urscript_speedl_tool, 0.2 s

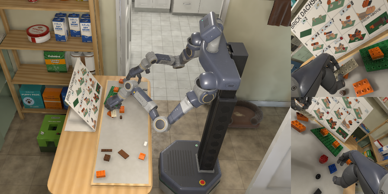R -27 1336 1614, -1 100 0, -100 -1 -3, 42, tips 15 18 124, 23 76 126, 6 75 125, -10 40 66, -21 39 60. L -155 1335 1331, 0 100 -1, 99 0 13, 7, tips 18 -31 107, 18 -62 108, 7 -44 65, -10 -41 57, -21 -40 52. Base. Camera 2253, 3 67 74, 100 -4 0

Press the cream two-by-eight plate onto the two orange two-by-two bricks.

speedl(in_tool([0.000, 0.000, 0.000, 0.00, 0.00, 0.00]), a=5) # right
rq_move(142) # right
set_thumb([0.000, 0.000, 0.000]) # right
set_index([0.000, 0.000, 0.000]) # right
set_middle([0.000, 0.000, 0.000]) # right
set_ring([0.000, 0.000, 0.000]) # right
set_little([0.000, 0.000, 0.000]) # right
speedl(in_tool([0.235, 0.018, -0.011, 0.00, 0.04, 0.48]), a=5) # left
rq_move(255) # left
set_thumb([0.000, 0.000, 0.000]) # left
set_index([0.000, 0.000, 0.000]) # left
set_middle([0.000, -0.005, -0.008]) # left
set_ring([-0.005, -0.003, -0.002]) # left
set_little([-0.002, -0.005, -0.004]) # left
set_base([0.000, 0.000, 0.00])
